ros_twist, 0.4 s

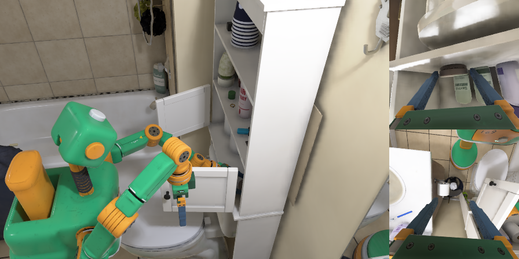R 329 -116 1065, 0 0 -100, 0 100 0, 80. L 609 158 781, 82 -22 -52, 26 96 2, 80. Camera 300 -648 1819, 10 75 -66, 99 -15 -1

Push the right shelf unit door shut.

right_twist: {linear: {x: -0.001, y: 0.001, z: 0.000}, angular: {x: 0.00, y: 0.00, z: 0.00}}
right_gripper: {position: 0.080}
left_twist: {linear: {x: -0.152, y: 0.051, z: 0.118}, angular: {x: -0.01, y: 0.01, z: 0.04}}
left_gripper: {position: 0.034}
